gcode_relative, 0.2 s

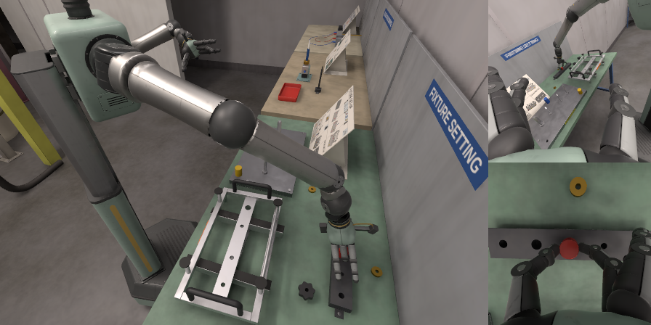R 445 -785 58, 20 -25 -95, -75 -66 1, 26, tips 0 -24 144, 23 95 135, 0 20 145, -23 94 136. L 441 88 429, -23 -96 -14, -87 27 -42, 126, tips 0 76 145, 23 -103 129, 0 -74 147, -23 -103 129. Base. Camera -30 -919 772, 43 62 -66, 81 -59 -2

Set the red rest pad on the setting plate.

T1 G91 G1 X0.8 Y-0.1 Z2.8 A0.0 B0.0 C0.0 S11.1
T1 M100 (index) 0.0 -3.8 2.5
T1 M100 (ring) 0.0 -4.2 1.7
